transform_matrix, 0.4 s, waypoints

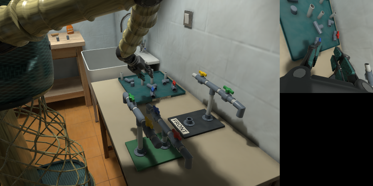R 681 -36 185, 62 26 -74, 74 -51 45, 41. Base. Camera 278 -1031 653, 30 82 -48, 94 -35 -2
matrix: 0.258 0.738 0.623 0.681 0.823 -0.506 0.259 -0.036 0.506 0.445 -0.738 0.185; gripper: 0.041
base: 0.000 0.000 0.000

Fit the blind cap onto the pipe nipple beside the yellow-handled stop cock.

matrix: 0.253 0.881 0.400 0.670 0.719 -0.448 0.531 0.120 0.647 0.153 -0.747 0.139
